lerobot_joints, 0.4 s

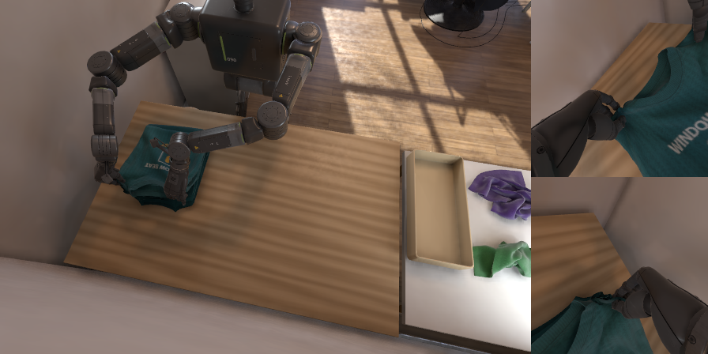R joints 82 44 -84 72 -121 87 -90, 586 -358 121, -11 19 -98, 48 -85 -22, 0, tips 16 40 125, 21 53 126, 1 51 126, -13 47 121, -28 49 109. L joints 85 -4 -93 62 59 -68 61, 565 -120 122, -10 2 -99, -97 20 10, 0, tips 22 -54 119, 20 -76 125, 4 -46 125, -12 -57 122, -27 -88 110. Torso joints 312. Base. Camera 840 287 1070, -39 -11 -92, -24 97 -1
{"right_j1.pos": 82.0, "right_j2.pos": 43.7, "right_j3.pos": -83.7, "right_j4.pos": 71.7, "right_j5.pos": -120.9, "right_j6.pos": 87.1, "right_j7.pos": -90.3, "right_grip.pos": 0, "right_thumb_x.pos": 15.6, "right_thumb_y.pos": 40.1, "right_thumb_z.pos": 125.0, "right_index_x.pos": 21.3, "right_index_y.pos": 53.1, "right_index_z.pos": 126.5, "right_middle_x.pos": 1.2, "right_middle_y.pos": 50.8, "right_middle_z.pos": 126.1, "right_ring_x.pos": -12.7, "right_ring_y.pos": 47.0, "right_ring_z.pos": 121.4, "right_little_x.pos": -27.8, "right_little_y.pos": 49.0, "right_little_z.pos": 109.3, "left_j1.pos": 85.3, "left_j2.pos": -3.9, "left_j3.pos": -92.7, "left_j4.pos": 61.6, "left_j5.pos": 58.6, "left_j6.pos": -67.7, "left_j7.pos": 60.9, "left_grip.pos": 0, "left_thumb_x.pos": 21.7, "left_thumb_y.pos": -54.2, "left_thumb_z.pos": 118.6, "left_index_x.pos": 20.3, "left_index_y.pos": -76.2, "left_index_z.pos": 124.9, "left_middle_x.pos": 4.3, "left_middle_y.pos": -45.8, "left_middle_z.pos": 125.2, "left_ring_x.pos": -12.1, "left_ring_y.pos": -56.7, "left_ring_z.pos": 121.9, "left_little_x.pos": -27.4, "left_little_y.pos": -87.6, "left_little_z.pos": 109.7, "t1.pos": 312.0, "forward.pos": 0.0, "left.pos": 0.0, "turn_left.pos": 0.0}

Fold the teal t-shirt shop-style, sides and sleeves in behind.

{"right_j1.pos": 82.5, "right_j2.pos": 44.2, "right_j3.pos": -83.8, "right_j4.pos": 73.2, "right_j5.pos": -121.2, "right_j6.pos": 87.5, "right_j7.pos": -90.5, "right_grip.pos": 0, "right_thumb_x.pos": 20.0, "right_thumb_y.pos": 78.6, "right_thumb_z.pos": 104.0, "right_index_x.pos": 18.6, "right_index_y.pos": 27.6, "right_index_z.pos": 114.2, "right_middle_x.pos": 4.7, "right_middle_y.pos": 39.4, "right_middle_z.pos": 119.9, "right_ring_x.pos": -12.6, "right_ring_y.pos": 47.1, "right_ring_z.pos": 121.2, "right_little_x.pos": -27.8, "right_little_y.pos": 49.7, "right_little_z.pos": 109.3, "left_j1.pos": 86.6, "left_j2.pos": -3.3, "left_j3.pos": -94.1, "left_j4.pos": 63.4, "left_j5.pos": 59.4, "left_j6.pos": -67.3, "left_j7.pos": 62.2, "left_grip.pos": 0, "left_thumb_x.pos": 16.9, "left_thumb_y.pos": -55.3, "left_thumb_z.pos": 117.9, "left_index_x.pos": 20.2, "left_index_y.pos": -75.1, "left_index_z.pos": 124.8, "left_middle_x.pos": 4.7, "left_middle_y.pos": -42.1, "left_middle_z.pos": 123.1, "left_ring_x.pos": -12.2, "left_ring_y.pos": -56.4, "left_ring_z.pos": 121.9, "left_little_x.pos": -27.3, "left_little_y.pos": -89.6, "left_little_z.pos": 109.0, "t1.pos": 312.0, "forward.pos": -0.2, "left.pos": -0.1, "turn_left.pos": 0.0}
